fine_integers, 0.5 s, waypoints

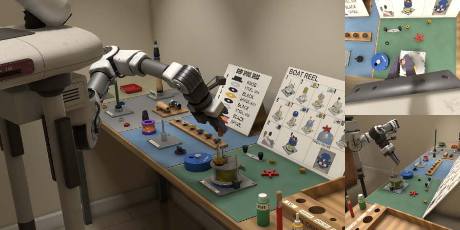R 652 -148 175, 57 2 -82, 4 -100 0, 15. Camera -443 -1269 744, 60 74 -31, 76 -65 -8
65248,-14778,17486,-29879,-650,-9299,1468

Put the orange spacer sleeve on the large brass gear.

61826,-16901,17239,-29734,-1613,-9140,0
